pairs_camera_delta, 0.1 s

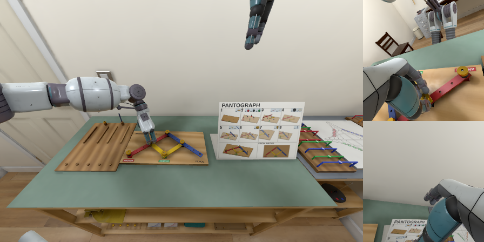R 208 -243 361, 0 78 63, 45 -56 69, 119, tips 21 -14 152, 30 130 154, 6 130 155. L -180 102 675, 2 76 65, -57 -52 63, 13, tips 24 -42 152, 33 -77 154, 9 -74 154. Base. Camera 568, 0 -77 -63

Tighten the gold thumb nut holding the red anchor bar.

R: position x=+0 y=+0 z=+0 rotation rx=+0.1 ry=-0.1 rz=-0.1 thumb thumb_x=+0 thumb_y=+0 thumb_z=+0 index index_x=+0 index_y=+0 index_z=+0 middle middle_x=+0 middle_y=+0 middle_z=+0 | L: position x=+1 y=+2 z=+0 rotation rx=+0.0 ry=+10.2 rz=+9.6 grip=-13 thumb thumb_x=-3 thumb_y=-22 thumb_z=-8 index index_x=-1 index_y=+10 index_z=-3 middle middle_x=+0 middle_y=+7 middle_z=-3 | base forward=+0 left=+0 turn_left=+0.0
